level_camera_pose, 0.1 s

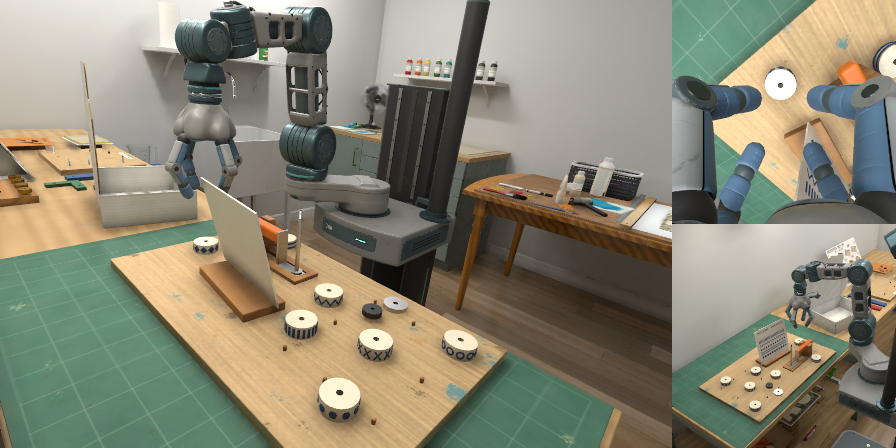R -233 218 738, 1 100 0, 80 0 -60, 62, tips 0 -40 157, 41 0 157, 0 41 157, -41 0 157. Base. Camera 374, 3 34 94, 100 -10 0
R442555434501600500580500440062t500500500i500500500m500500500r500500500 B500500500

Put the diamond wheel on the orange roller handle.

R441560435500600501581501441064t500499500i501500500m500501500r499500500
